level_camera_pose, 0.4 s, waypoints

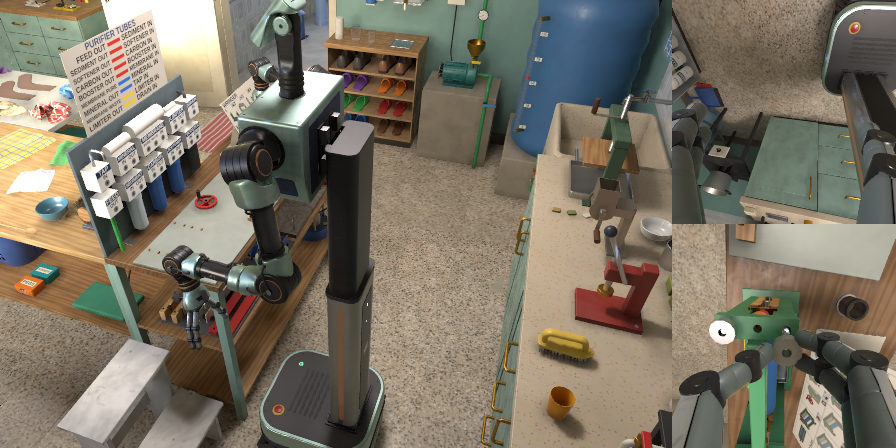R -307 1040 2018, 0 100 0, -99 0 14, 16, tips 0 -17 145, 12 18 147, -12 16 146. L -384 1216 1035, 29 92 -28, 38 16 91, 126, tips 0 75 145, 12 -74 147, -12 -74 147. Base. Camera 1293, -1 62 78, 100 1 0
R423760755500600500401500514016t500500500i500500500m500500500 L404804509529592472538516591126t500500500i500500500m500500500 B500500500

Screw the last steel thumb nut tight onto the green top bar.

R423761754500600501401500514001t500509497i500491497m500492497
